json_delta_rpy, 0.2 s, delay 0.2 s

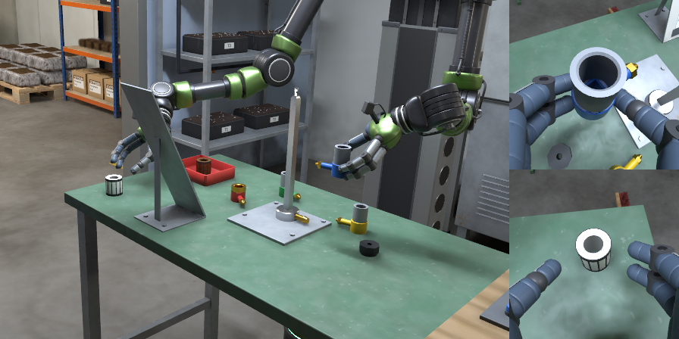R 705 -371 71, 77 0 -64, 0 -100 0, 61, tips 0 -40 145, 12 39 146, -12 38 146. L 556 196 185, 66 -38 -64, -50 -86 0, 31, tips 0 24 145, 12 -24 146, -12 -24 146. Base. Camera 1544 848 563, -70 -64 -32, -69 73 5

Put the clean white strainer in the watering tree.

{"right": {"position": {"x": 11.4, "y": 0.4, "z": -12.7}, "grip": 0.44, "thumb": {"thumb_x": 0.0, "thumb_y": 1.6, "thumb_z": 0.0}, "index": {"index_x": 0.0, "index_y": -1.7, "index_z": 0.0}, "middle": {"middle_x": 0.0, "middle_y": -1.7, "middle_z": 0.0}}, "left": {"grip": 0.13}}
